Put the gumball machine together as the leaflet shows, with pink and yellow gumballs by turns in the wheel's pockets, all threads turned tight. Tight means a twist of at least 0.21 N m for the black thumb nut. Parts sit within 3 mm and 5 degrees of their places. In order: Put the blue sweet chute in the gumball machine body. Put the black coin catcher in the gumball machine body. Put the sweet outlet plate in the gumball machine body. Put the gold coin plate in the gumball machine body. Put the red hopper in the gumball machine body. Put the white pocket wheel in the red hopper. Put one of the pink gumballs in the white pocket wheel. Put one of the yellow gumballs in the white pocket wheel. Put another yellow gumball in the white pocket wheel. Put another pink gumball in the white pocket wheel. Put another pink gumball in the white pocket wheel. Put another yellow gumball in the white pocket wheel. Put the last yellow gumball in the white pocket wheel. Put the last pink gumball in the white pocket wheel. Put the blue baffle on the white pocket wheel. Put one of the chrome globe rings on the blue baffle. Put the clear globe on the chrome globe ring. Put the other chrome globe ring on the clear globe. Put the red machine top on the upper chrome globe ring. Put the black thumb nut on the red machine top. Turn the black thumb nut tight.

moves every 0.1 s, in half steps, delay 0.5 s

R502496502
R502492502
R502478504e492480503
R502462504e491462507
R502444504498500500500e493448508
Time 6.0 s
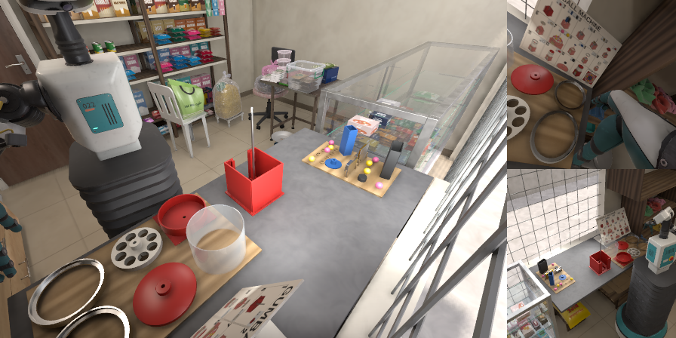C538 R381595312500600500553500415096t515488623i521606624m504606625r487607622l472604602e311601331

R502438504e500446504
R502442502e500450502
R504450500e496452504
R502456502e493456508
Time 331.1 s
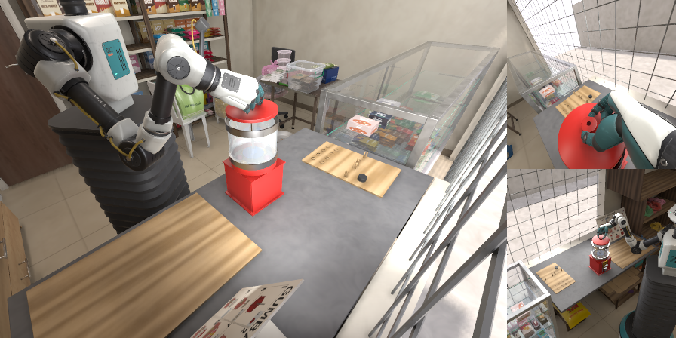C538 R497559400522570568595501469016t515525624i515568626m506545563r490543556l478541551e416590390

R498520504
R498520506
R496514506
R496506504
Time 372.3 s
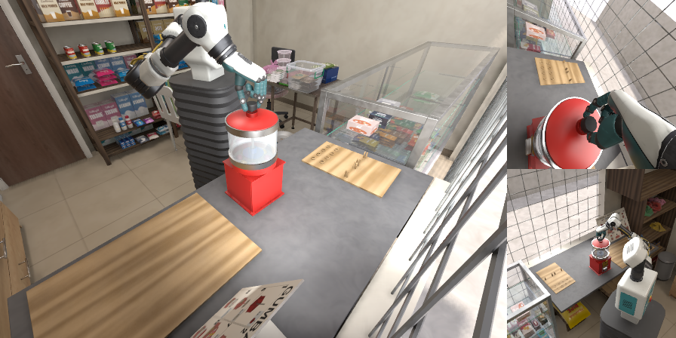C538 R497563401501600497600499495011t504528624i526562626m507545570r490542562l478541556e413553438

Rt503497500i499503500
Rt502496500i499503500
Rt497498500i503502500
Rt488501500i510499500
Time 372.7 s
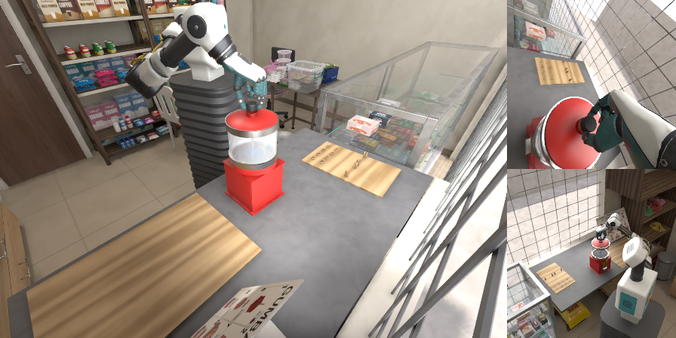C538 R497563400501600497600499495016t514524624i516565626m507545570r490542562l478541556e413553438

Rt483505500i516495500
Rt484508499i514493499
Rt493509499i507492499
Rt502510499i499490498
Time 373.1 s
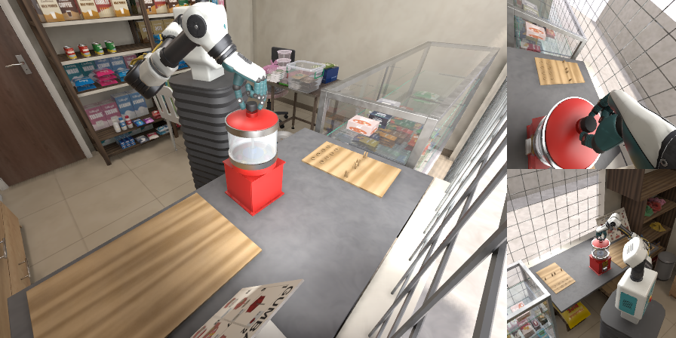C538 R497563401501600497600499495020t517521624i515569626m507545570r490542562l478541556e413553438

Rt508511500i494488498
Rt510508500
Rt510507500i494491497
Rt511507499i493491496
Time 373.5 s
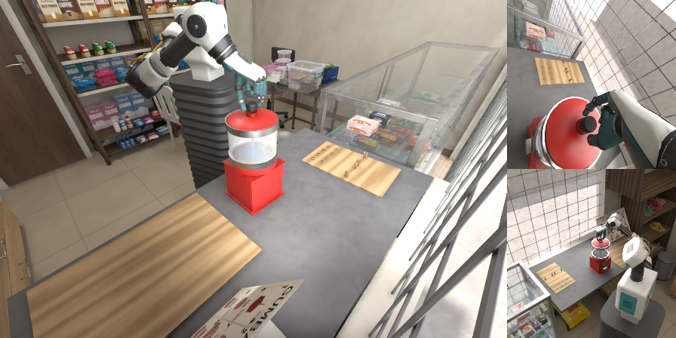C538 R497563401501600497600499495012t499527624i532563626m507545570r490542562l478541556e413553438

Rt511507499i492492496
Rt512507498i492492496
Rt512508497i491491496
Rt512509497i492490496
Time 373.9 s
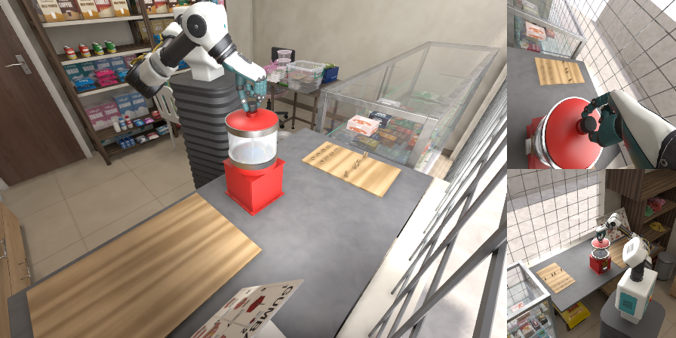C538 R497563401501600497600499495006t500531624i531559626m507545570r490542562l478541556e413553438

Rt511510497i493489496
Rt509512497i496488497
Rt505500500i497500500
R500496504t503498500i499502500
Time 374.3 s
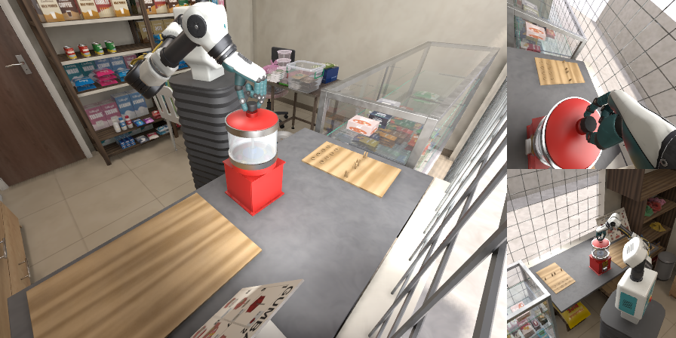C538 R497563401501600497600499495012t507527624i524564626m507545570r490542562l478541556e413553438

Rt502495500i500504500
Rt499496500i501503500
Rt492499500i508501500
Rt484503500i514496500
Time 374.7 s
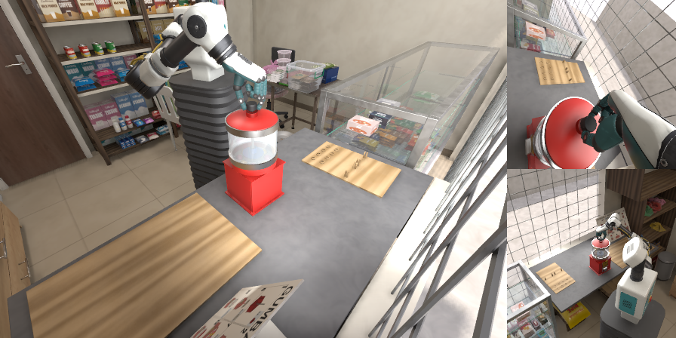C538 R497563401501600497600499495015t516525624i515565626m507545570r490542562l478541556e413553438

Rt483508500i516492500
Rt489509500i510492500
Rt498510500i501491499
Rt506511499i495489497
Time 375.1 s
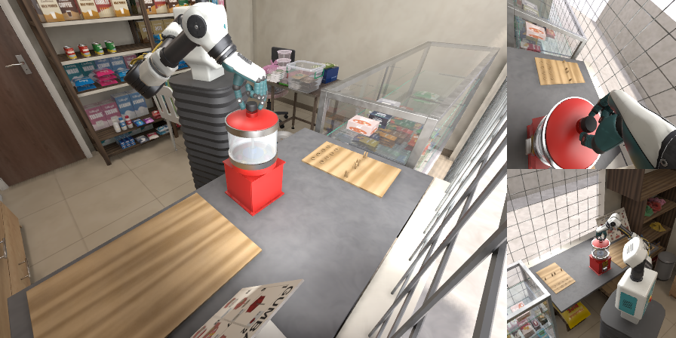C538 R497563401501600497600499495021t516521624i516569626m507545570r490542562l478541556e413553438

Rt509511499i493488497
Rt510507499i494491497
Rt510506499i494492497
Rt511506499i493492497
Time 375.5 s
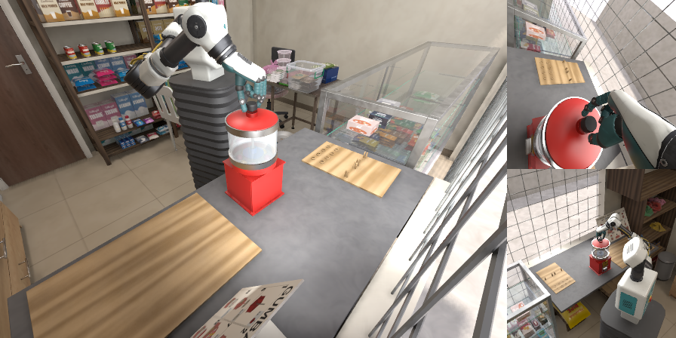C538 R497563401501600497600499495010t498528624i533561626m507545570r490542562l478541556e413553438

Rt511506498i492492496
Rt512507498i492492496
Rt512509497i492491496
Rt511510497i493490496
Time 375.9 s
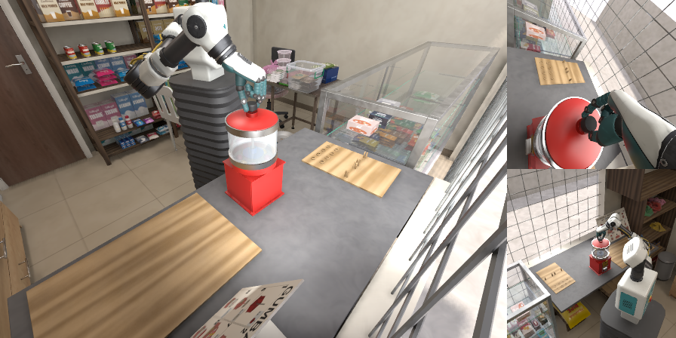C538 R497563401501600497600499495006t501531624i530559626m507545570r490542562l478541556e413553438

Rt510511497i495489497
Rt509512497i498489497
Rt504499500i498501500
Rt502496500i499504500
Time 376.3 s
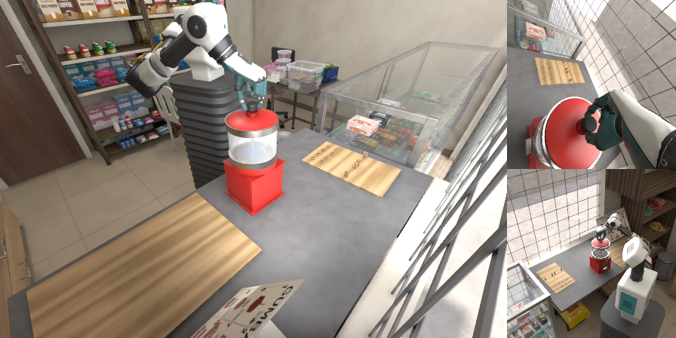C538 R497563401501600497600499495013t509526624i522563626m507545570r490542562l478541556e413553438

R502496504t500496500
Rt495497500i505502500
Rt487501500i512499500
Rt483506500i516495500
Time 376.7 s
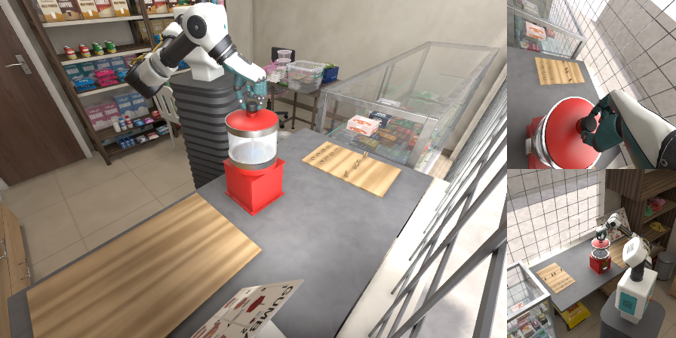C538 R497563401501600497600499495015t516525624i515565626m507545570r490542562l478541556e413553438

Rt485508500i513493500
Rt494509500i505491499
Rt503511499i497489498
Rt509512499i493488497
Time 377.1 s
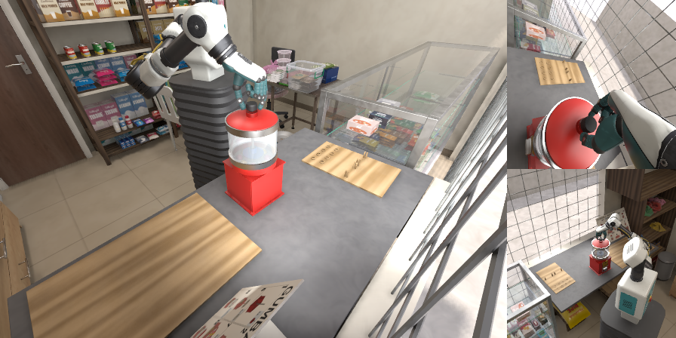C538 R497563401501600497600499495020t512521624i520568626m507545570r490542562l478541556e413553438

Rt510507499
Ri494492497
Rt511506499i494492497
Rt511507499i493492497
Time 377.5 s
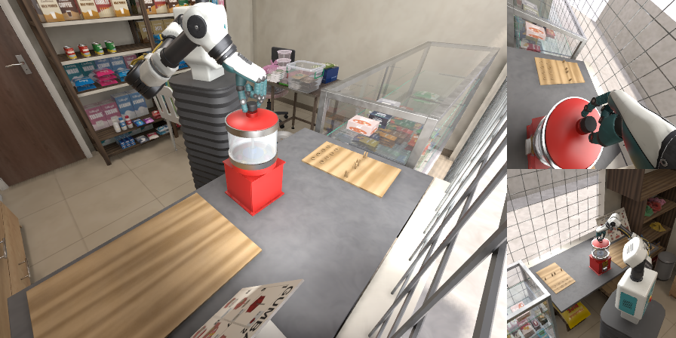C538 R497563401501600497600499495008t498530624i532560626m507545570r490542562l478541556e413553438

Rt512507498i492492496
Rt513508498i492492496
Rt513510497i492491496
Rt512511497i494490497
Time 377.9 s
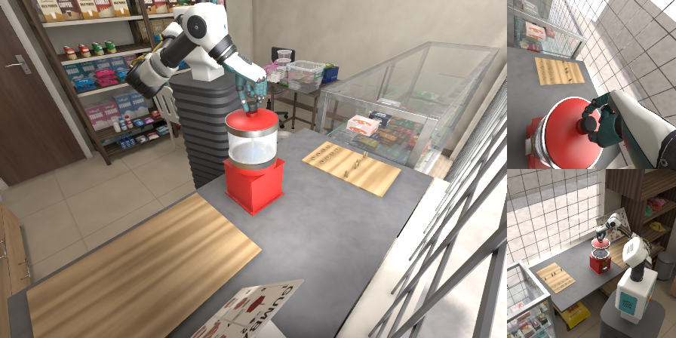C538 R497563401501600497600499495007t501530624i530559626m507545570r490542562l478541556e413553438

Rt510513497
Rt506501500i498500500
Rt504498500i499503500
Rt503496499i499504499
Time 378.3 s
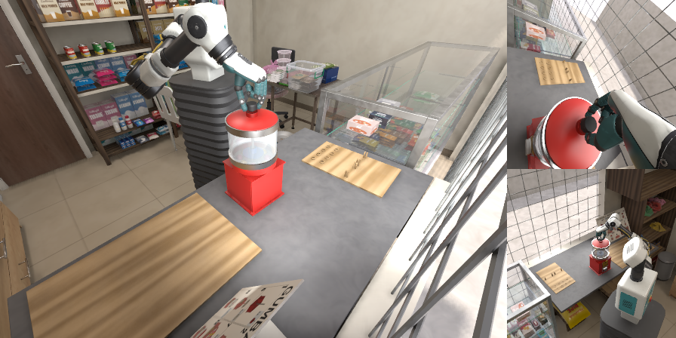C538 R497563401501600497600499495013t508526624i522563626m507545570r490542562l478541556e413553438

Rt498497499i501503499
Rt490500500i509501500
R500498502t484505500i515496500
Rt483508500i515492500
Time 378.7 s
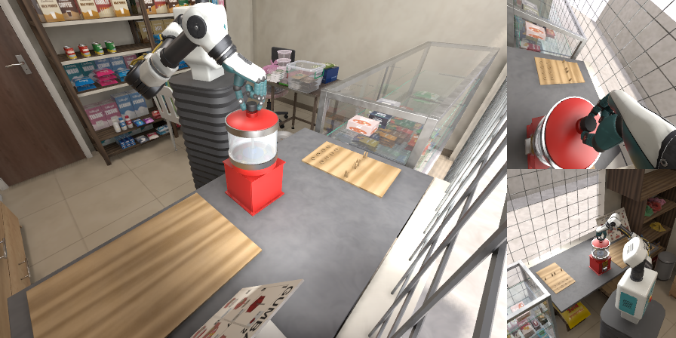C538 R497563400501600497600499495017t515523625i516566626m507545570r490542562l478541556e413553438

Rt490509500i508491500
Rt500510500i500490499
Rt507512499i494489497
Rt509511499i493488497
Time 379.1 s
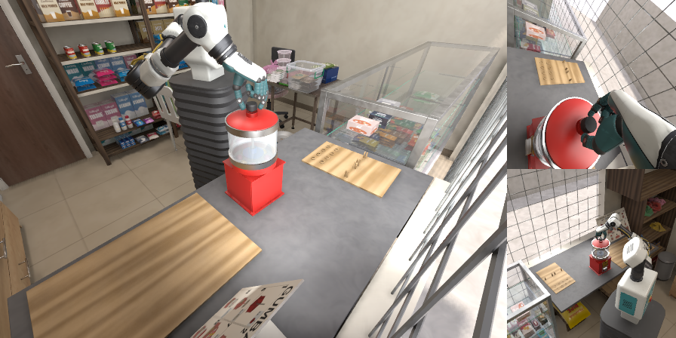C538 R497563401501600497600499495021t511521624i521569626m507545570r490542562l478541556e413553438

Rt510507499i494491497
Rt511507499i494491497
Rt512506499i493492496
Rt512507498i492492496
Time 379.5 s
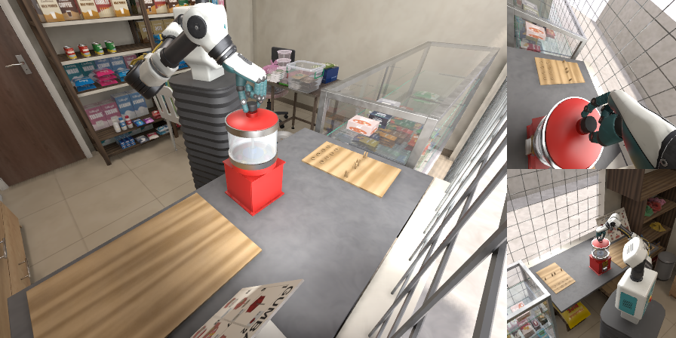C538 R497563401501600497600499495006t499531624i532559626m507545570r490542562l478541556e413553438

Rt513508498i492492496
Rt513509497i492491496
Rt513511497i493490496
Rt512512497i495489497
hold
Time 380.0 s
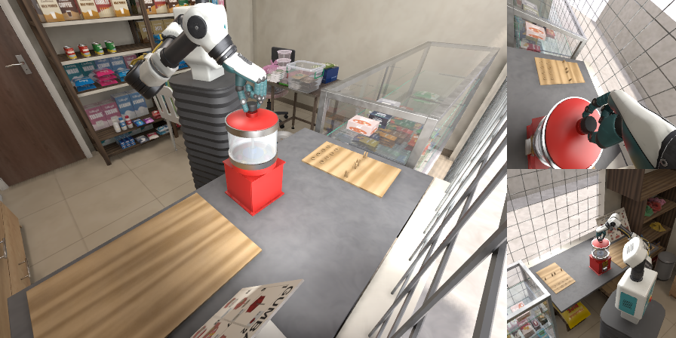C538 R497563401501600497600499495008t502529624i529560626m507545570r490542562l478541556e413553438

Rt505499500i499501500
Rt503496500i499504500
Rt501496500i500503500
Rt494498500i506501500
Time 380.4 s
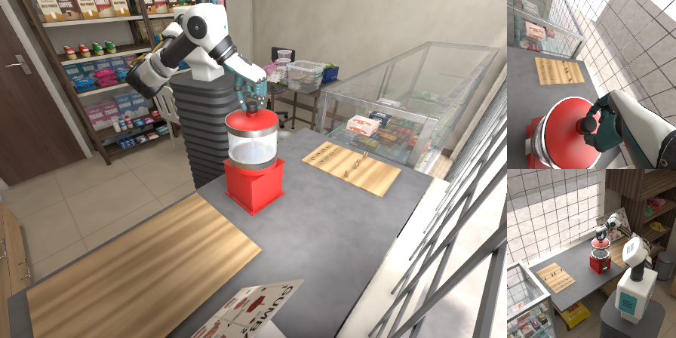C538 R497563400501600497600499495015t512525624i517565625m507545570r490542562l478541556e413553438

Rt486502500i513498500
Rt482507500i516494500
Rt487509500i512492500
Rt496510500i504491499
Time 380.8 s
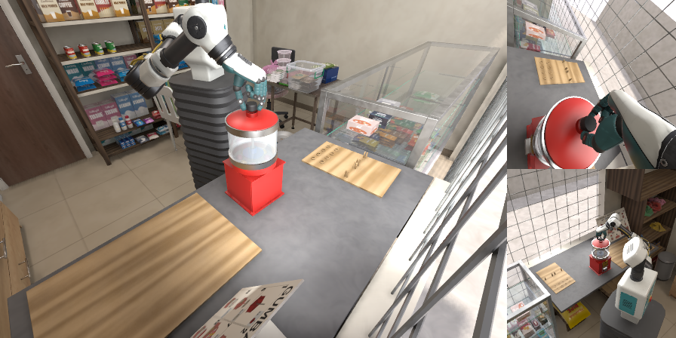C538 R497563401501600497600499495019t517522624i515568626m507545570r490542562l478541556e413553438

Rt505511499i496489498
Rt509511499i493488497
Rt510507499i493491497
hold
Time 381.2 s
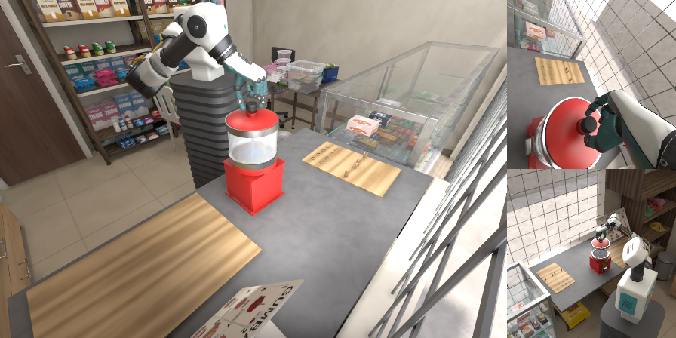C538 R497563401501600497600499495018t504523624i527567626m507545570r490542562l478541556e413553438

Rt511506499i493492497
Rt511507498i493492496
Rt512507498i492492496
Rt512509497i492491496
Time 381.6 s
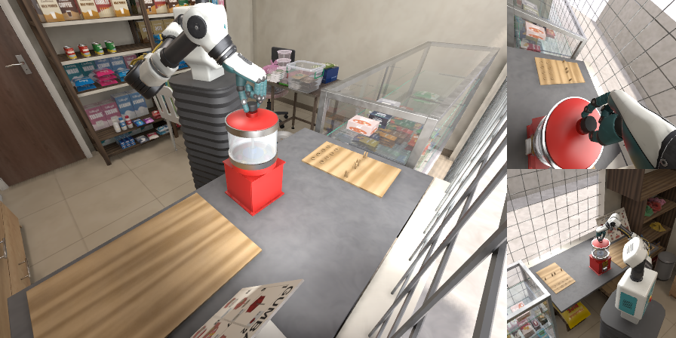C538 R497563401501600497600499495005t500532624i531559626m507545570r490542562l478541556e413553438

Rt512510497i493490496
Rt511511497i495489497
hold
Rt504500500i498501500
